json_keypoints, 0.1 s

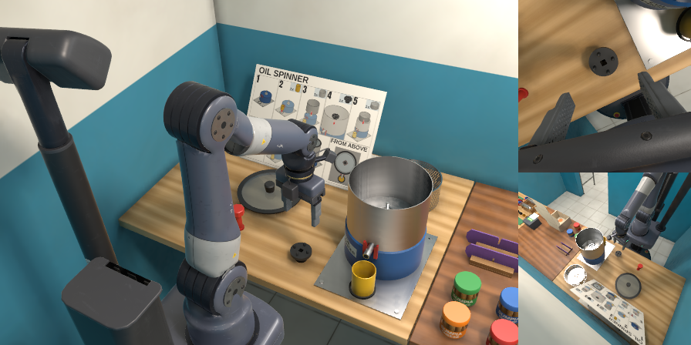R 367 -39 161, 0 -1 -100, -22 -98 1, 76. Base. Camera -459 -487 1065, 64 43 -63, 51 -86 -7
{"arm": {"points": [367.1, -37.9, 280.7, 377.5, 7.8, 160.3, 356.6, -85.8, 161.2]}, "base": [0.0, 0.0, 0.000]}

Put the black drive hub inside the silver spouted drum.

{"arm": {"points": [366.4, -34.6, 231.5, 376.7, 11.6, 111.2, 355.7, -82.0, 111.7]}, "base": [-0.2, 0.1, 0.000]}
